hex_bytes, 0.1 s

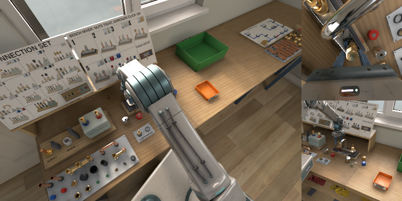R -121 712 461, 0 100 1, 8 1 -100, 45. Base. Head 41 58. Camera 797, 0 85 53, 100 0 0

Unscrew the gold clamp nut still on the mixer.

805805803800800800F4F800800800800800
